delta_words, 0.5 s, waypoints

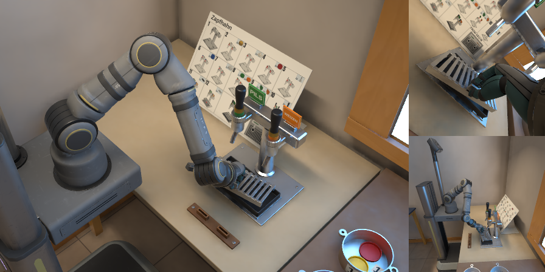R 91 1123 858, 4 100 7, 69 -8 72, 0, tips 12 32 105, 21 43 106, 6 47 105. Base. Camera 1198, 1 73 68, 100 -1 0

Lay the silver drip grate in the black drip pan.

R right 10 down 22 away 10 ccw 1 close 1t505521491i496489495m499491495 B500500500
